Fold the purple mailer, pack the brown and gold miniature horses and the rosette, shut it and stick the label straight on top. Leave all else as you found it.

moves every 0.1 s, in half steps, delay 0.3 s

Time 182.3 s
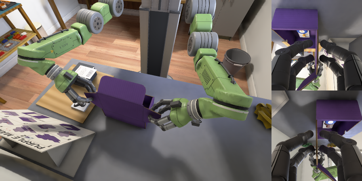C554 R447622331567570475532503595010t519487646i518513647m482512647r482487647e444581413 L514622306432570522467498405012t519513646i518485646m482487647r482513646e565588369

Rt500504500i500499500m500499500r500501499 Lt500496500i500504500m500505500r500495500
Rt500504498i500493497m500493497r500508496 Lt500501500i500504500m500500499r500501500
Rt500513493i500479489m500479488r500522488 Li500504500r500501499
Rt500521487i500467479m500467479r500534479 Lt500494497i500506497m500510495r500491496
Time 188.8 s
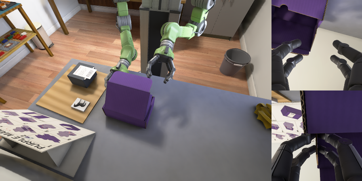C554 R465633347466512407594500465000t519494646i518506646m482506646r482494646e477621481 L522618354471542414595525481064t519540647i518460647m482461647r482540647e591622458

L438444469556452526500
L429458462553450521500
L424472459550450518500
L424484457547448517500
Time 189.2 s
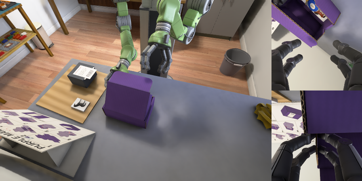C554 R465633347466512407594500465000t519494646i518506646m482507646r482494646e477621481 L515604354478571434585548523064t519540647i518460647m482461647r482540647e565616433

L427502460547446515500
Re500502500 L433534467549446510500e454404441
L446560475547454502500
L470566486539472496500
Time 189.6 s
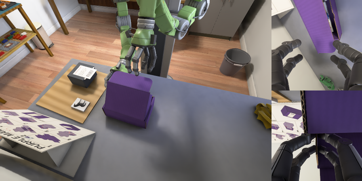C554 R465633347466512407594500465000t519494646i518506646m482507646r482494646e477621481 L499599346487589457561541567064t519540647i518460647m482461647r482540647e547594414

L490558495529488493500
L499546498522498495500
L501534497513500496500
L501520497506500498500
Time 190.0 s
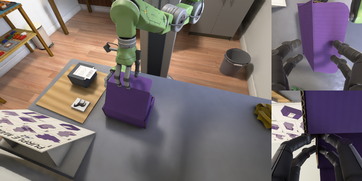C554 R465633347466512407594500465000t519494646i518506646m482507646r482494646e477621481 L488608341496599485535515592064t519540647i518460647m482461647r482540647e538577403

Lr500501500
hold
hold
hold
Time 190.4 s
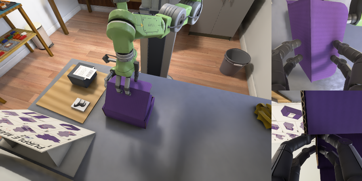C554 R465633347466512407594500465000t519494646i518506646m482507646r482494646e477621482 L488616340499600497534503594064t519540647i518460647m482461647r482539647e537575398

hold
L501502502
L502502499
hold
hold
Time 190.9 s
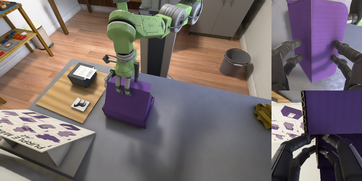C554 R465633347466511407594500465000t519494646i518506646m482507646r482494646e477621481 L488616340499600497534503594064t519540647i518460647m482461647r482540646e537576399

Rt500521487i500469480m500468479r500531481 L501500502
Rt500510495i500485493m500484493r500515493
Rt500499500i500500501m500500501r500500501
Rt500499500i500501500m500501500r500499500
Rt500499499i500501499m500501499r500499499
Rt500499499i500502499m500501499r500499499
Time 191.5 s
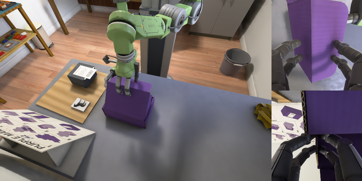C554 R465633347466511407594500465000t519493646i518507646m482507647r482494647e477621482 L488616340499600497534503594064t519540647i518460647m482461647r482541646e537576398

Rt500497499i500503499m500503499r500497499 Lr500499501
Rt500494501i500506500m500506500r500492500
Rt500495501r500494500
Rt500498501i500504501 Lr500498500
R503498503t500499500i500503500m500502500r500498500
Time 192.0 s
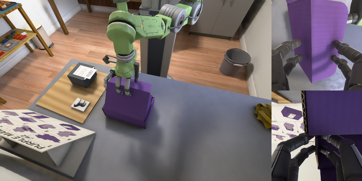C554 R465633347466512407594500465005t519489645i518510646m482511646r482490646e477621481 L488616340499600497535503594064t519540647i518460647m482461647r482541647e537576398

R512494530t500496500i500505500m500504500r500496500
R525490567r500496500
R536488594
R536486600500500500500 L501500504r500499499
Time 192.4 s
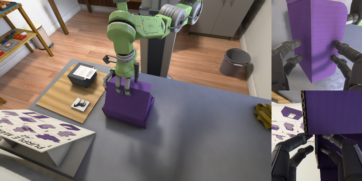C554 R465633347466512407594500465014t519485646i518515646m482516647r482485646e477621482 L488616340499600497535503594064t519540647i518460647m482461647r482540647e537576398

R500482588515500495500 L502506506498500501500
R456478573536500489500 L504516507494500502500
R436472543547502483500 L506520511493500504500
R444470507546500481500 L506520513493500504500
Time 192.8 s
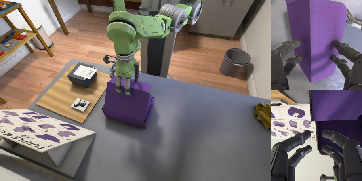C554 R471631366466514407594500465021t519481646i518519646m482519647r482481646e470618496 L488616340499600497534504594064t519540647i518460647m482461647r482539646e537576399

R452472480546500481500 L506522513494500502500
R453476463550498480500 L505520509494500502500
R450478442557496476500 L504512505r500500501
R451476430559496475500t500496500i500504500m500504500r500496500 Lt500499500i500501500
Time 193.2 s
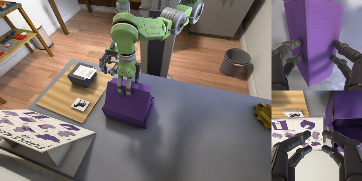C554 R459626373469546417594500465022t519481646i518519646m482519647r482481646e476608503 L489620342497600492534509594065t519540647i518460647m482460647r482539646e539581402

R457478423551496476500t500490500i500509500m500510500r500491500
R464488425541494479500t500486500i500514500m500514500r500486500 Lm500501499
R468496426537494478500t500487500i500513500m500513500r500487500
R477502426533496479500r500491500
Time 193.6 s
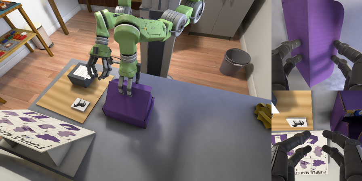C554 R448623360481579441594498466026t519479646i518521646m482521647r482479647e478604471 L489622343496599490534511593065t519540647i518459647m482460647r482541647e540584404

R484508423529496478500 Lm500501500
R491514423524496478500m500502500 Li500502499r500499500
R500520420522496476500 Lt499499500
R513530416517496476500
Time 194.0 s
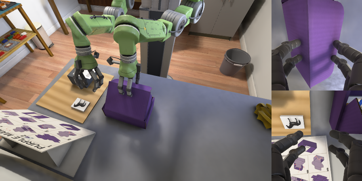C554 R443623345496593463594491468054t519464646i518535646m482534647r482465647e468591440 L489622343497599490534511593065t519540647i518459647m482460646r482540647e540584404

R524538417516496476500
R543546424514498479500
R561554435512500484500 Li500501501m500501501r500498500
R575560453508500491500
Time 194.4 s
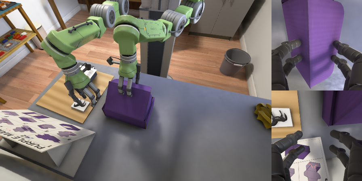C554 R443628328514597479593480469055t519464646i518535646m482536647r482464647e460578417 L489622343497599490534511593064t518540647i518460646m482460646r482540647e540584404

R582558468505500496500 Lt501499500
R569550487 Lr500498499
R552536498500500500500 Lm500502500
R533526511 Li500502500
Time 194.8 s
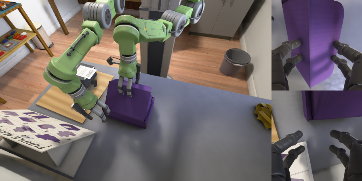C554 R456638315525596488591473468055t519464646i518535646m482536647r482464647e459569399 L489622343497599490534510593064t518540647i518460647m482460647r482540647e540584404

R521516514 Lr500499500
hold
R504502507
Lt500500499
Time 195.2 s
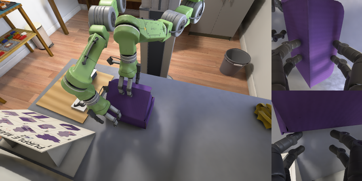C554 R465645315525596489591473468055t519464646i518535646m482536647r482464647e464571397 L489622343496599490534510593064t519540647i518460647m482459647r482540646e540584404

hold
L500502500m500502499
L496516489t500500501
L492530475502500499500r500499501
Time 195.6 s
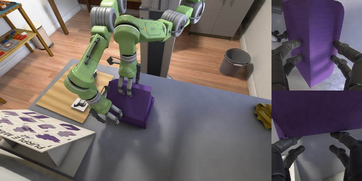C554 R466646316525596489591473468055t519464646i518535646m482536647r482464647e465573398 L489622343496599490534510593064t519540646i518460647m482460647r482540646e540584404

L490538468506500498500
Rt500500501 L488538470508500498500i500501499
L496532489494500502500r500497500
L502526508478500509500t500497500
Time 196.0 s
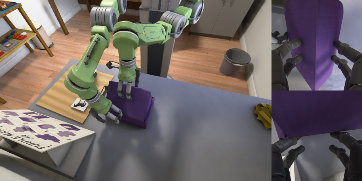C554 R466646316525596489591473468055t519464646i518535646m482536647r482464647e465573398 L488626340497600492534509593065t519541647i518460647m482461646r482541647e539584402

L509522520470500512500t500498500i500503501m500503501
Rt500500499 L509518520472500511500t500495499i500508500m500508500r500493499
L506512513483500505500t500494499i500511499m500512499r500492499
L502508506494500502500r500493499
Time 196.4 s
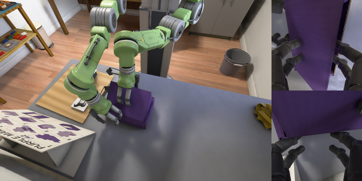C554 R466646316525596489591473468055t519464647i518535646m482536647r482464647e465573398 L487632338494599485534516593065t519541647i518460646m482460646r482541647e539589402

Lt500498500i500505500m500505500r500497500
Lt499500500i500502500m500502500r500499500
Lt500501500i500500501m500501500r500501500
R503498503 L502504508504500499500t500501500i500499500m500499500r500501500
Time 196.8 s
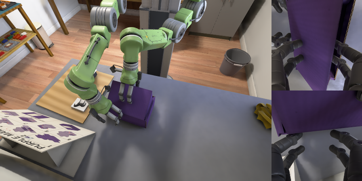C554 R466646316525596489591473468055t519464646i518535646m482536647r482464647e465573398 L488633339491596474533527590058t519538646i518464646m482464646r482538646e544596410

R504498507 L509504514513502496500t500501500i500499500r500501500
R505498509500502500500e502514506 L513504521517502493500
R505498509e502520508 L515502529513500494500t500499500i500503500r500499500
R505498509e501518502 L514504531510500497500t500499500i500503500m500503500
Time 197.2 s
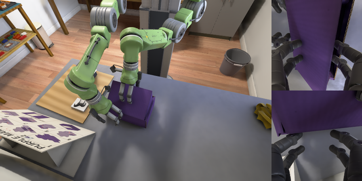C554 R466646316525596489591473468055t519464646i518535646m482536647r482464647e465573398 L488634340491597476533526591063t518541646i518461646m482461646r482540646e544596410

R504498507 L511508528511500496500t500500499i500503500m500502500r500499500
L509514520517500493500t500501500i500502500m500502500r500501500
L504522513518500492500t500501500i500501500m500501500r500501500
L502526508515500495500t500501500i500503500m500503500
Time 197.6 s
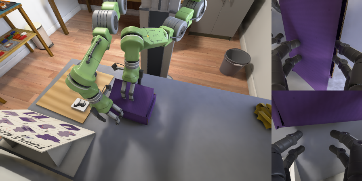C554 R467646317525596489590473467055t519464646i518535646m482536647r482464647e465577400 L491634345494598484535518592068t518542646i518458646m482458646r482542647e545594410

L502524508510500497500
L502518506506500498500i500503500m500503500
R501498504 L502514506i500504500m500504500
L504512505t500499500
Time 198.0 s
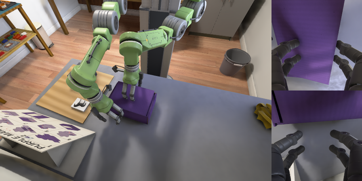C554 R467646317525596489590473467055t519464646i518535646m482536647r482464647e465577400 L492637347497600493535507593072t518545646i518457646m482457646r482545647e544592408

Li500505501
Lt500499501m500505501r500498500
hold
Lt500498500i500506500m500505500
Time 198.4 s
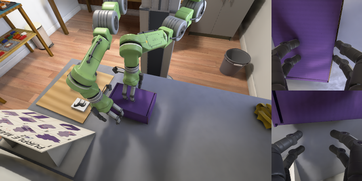C554 R467646317525596489590473467055t519464646i518535646m482536647r482464647e465577400 L492639348497600494535507594071t518545646i518457646m482457646r482544646e544592408

R497492499 L501500504i500506500
R489474493 L501474504i500506500
R477454493 L496448508499506503500t500500501i500505500m500504500r500499500
R465436503e481470493 L480440517494520514500t500501500i500507500m500507500r500501500e506494511
R452432519t500504500i500496500m500495500r500504500e478480509 L463454530489538526500i500511500m500512501e514518523
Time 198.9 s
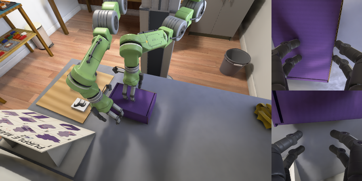C554 R467646317525596489590473467055t519464646i518535646m482536647r482464647e465577400 L492638348498600494535506594069t518544646i518459646m482460646r482544646e544592408

R435440541497496503500t500505500i500495500r500505500 L450466541484554536500i500512500m500512501
R422458558496494508500m500495500r500505500 L441474546482562541500i500512500m500512500
R410472573495494510500t500504500i500495500m500495500r500505500 L437482547480564544500t500495500i500504499m500504499r500493500
R401482579493494513500t500504500i500496500m500495500r500505500 L439488545481562546500t500483498i500516494m500516494r500477497
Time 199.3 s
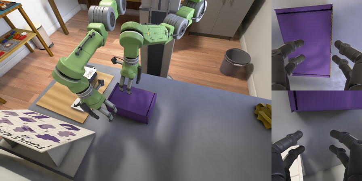C554 R460634317525596488590473467054t519465646i518535646m482535647r482465647e462572400 L488629351487599492547513587060t518544647i518468647m482468646r482543646e545592411

R398486582493492513500t500504500i500496500m500495500r500505500 L440494542483562545500t500497500i500503500m500503500r500497500
R398484582493492513500t500504500i500496500m500495500r500505500 L442500541482560543500t500497501i500501502r500499501
R397484581493492513500t500504500i500496500m500495500r500505500 L443506539482558541500t500495501r500498501
R398484582493492513500t500504500i500496500m500495500r500505500e471524549 L447512538484558541500t500488500r500488500e504516501
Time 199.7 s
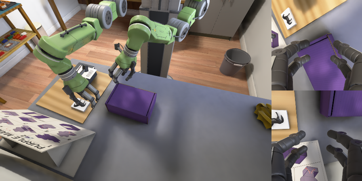C554 R441627331519597484593477472042t519471646i518529646m482528647r482471647e456576412 L474624360454588492571543556041t518537646i518480645m482481645r482535646e551601417

R398484582493492513500t500504500i500496500m500495500r500505500 L446516536484556541500t500488500r500488500
R400484582493492513500t500504500i500496500m500495500r500505500 L446520536483554539500t500496499i500504498m500504499r500496499
R400484582493492513500t500504500i500496500m500495500r500505500 L446520534483554539500t500488496i500519493m500519493r500483494
R400484582493494513500t500504500i500496500m500495500r500505500 L455518529486548534500t500496500i500499500m500499500r500496500
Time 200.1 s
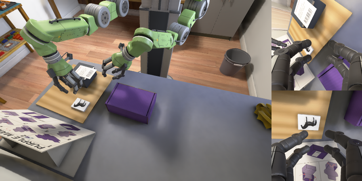C554 R419624347511597480596484478032t519476646i518524646m482522647r482477647e451581425 L460625369429570507570569517032t518529647i518481647m482481646r482529647e553607419

R399482580493494513500t500504500i500496500m500495500r500505500 L476510516491528519500t500496499i500503499m500503499r500494499
R399482580493494513500t500504500i500496500m500495500r500505500 L494502506498508507500t500502502i500490503m500490503r500504503
R400480582493492513500t500504500i500496500m500495500r500505500
R417482570493494513500t500504500i500496500m500495500r500505500
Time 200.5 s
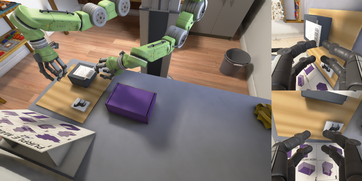C554 R397621364504597475598491484023t519481646i518519646m482517647r482483647e444584434 L449628376420552529550585484010t518517645i518491643m482491643r482515644e550609415

R456490539t500504500i500496500m500495500r500505500
Rt500504500i500496500m500494500r500505500
Rt500504501i500496501m500495500r500505500
Rt500504501i500496501r500504500
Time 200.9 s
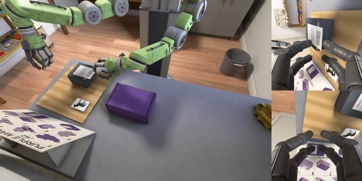C554 R376617380498595469599499490013t519486646i518515646m482511647r482489647e437584441 L448628377419550531546587482021t518519646i518482646m482482646r482519647e549609414

Rt500505500i500495500
Rt500505499i500494499
R503496503t500506497i500492496m500490495r500510495 L501498504
Rt500513493i500480490m500478488r500522488 L503498503
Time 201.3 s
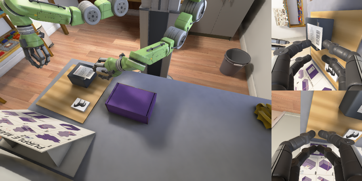C554 R375617381497595469599500490003t519491647i518510647m482507648r482493648e436584442 L448629377419550531547587482022t518519647i518481646m482481646r482519647e549609414

R504498501t500511495i500484492m500482491r500518491
Rt500503499i500495498m500492497r500508497
Rt500502499i500497498m500494497r500506497 L503498501
Rm500494497r500506497 L501500502
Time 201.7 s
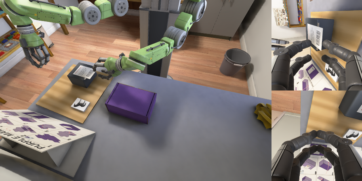C554 R375617381497595469599500490000t519495646i518506646m482505647r482495647e436584442 L448628377419550531547587482022t518519647i518481646m482481646r482519647e549609415

Rt500502498i500496498m500494497r500506497 L488522508
L474550517500502500500
Rt500502499 L464558520
Rm500495497r500505497 L460548521
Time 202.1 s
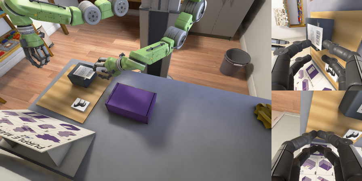C554 R375617381497595469599500490000t519495646i518507646m482506647r482494647e436584442 L447629377419550531547587482022t518519647i518481646m482481646r482519647e549609415

L458526520
L458510520
Rm500495498r500505498 L471502515
hold
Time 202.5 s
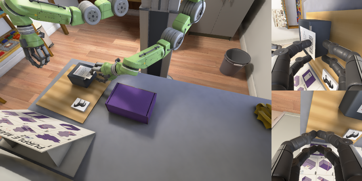C554 R375617381497595469599500490000t519494646i518507646m482506647r482494646e436584442 L439640381420550533547587482022t518519647i518481646m482481646r482519647e546611414

L501498502
Lt500498500i500501500m500501500r500498500
Lt500495500i500504500m500504500r500495500
Lt500495500r500495500
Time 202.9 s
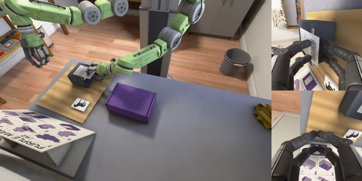C554 R375617381497595469599500490000t519494646i518507646m482506646r482494646e436584442 L434641383420550532547587482022t518519647i518481646m482481646r482519647e543610414

Rr500504498 Lt500495500i500504500m500504500r500495500
Rm500496498 Lt500495500i500504500m500504500r500495500
Lt500495500i500504500m500504500r500495500
Lt500495500i500504500m500504500r500494500
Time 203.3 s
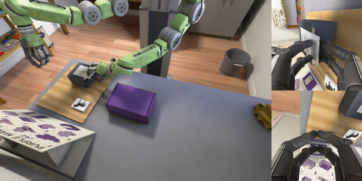C554 R375617381497595469599500490000t519494646i518507646m482506646r482494646e436584442 L434641383420550532547587482014t518514647i518485646m482484646r482515647e543610414

Lt500495500i500504500m500504500r500494500
Lt500495500i500504500m500504500r500495499
Lt500499500i500500501m500504500r500496500
Lt500498498i500504498m500504498r500495498
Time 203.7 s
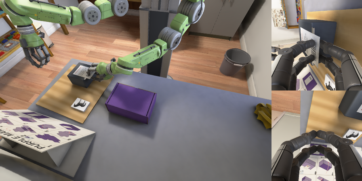C554 R375617381497595469599500490000t519494646i518507646m482506646r482494646e436584442 L434641383420550532547587482003t518508647i518489646m482489646r482509647e543610414

Lt500494496i500510495m500509495r500490495
Lt500491495i500514493m500513494r500487493
hold
Lt500493497i500512495
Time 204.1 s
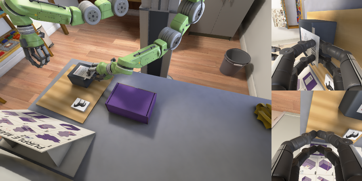C554 R375617381497595469599500490000t519494646i518507646m482506646r482494646e436584442 L434640383419550532546587482000t518506646i518490646m482490646r482505647e543610414

Lr500489495
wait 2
L503490501
Rr500503498 L499476504
L495462506
